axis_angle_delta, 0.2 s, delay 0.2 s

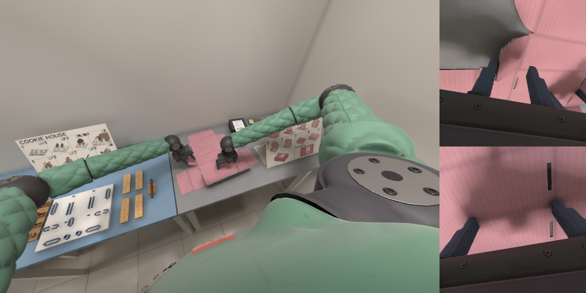R 559 -332 15, 0 0 -100, -7 -100 0, 109. L 678 -132 54, -3 -32 -95, -7 -95 32, 44. Base. Head -29 50. Camera 127 -40 829, 56 -31 -77, -49 -87 0

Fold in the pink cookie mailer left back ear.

right position: -0.3 -0.1 -1.7; rotation: 0.13 0.38 0.91 0.5; gripper: 11.0
left position: -0.2 -3.5 2.2; rotation: -1.00 0.03 0.02 1.4; gripper: 4.1
base: 0.0 0.0 0.0
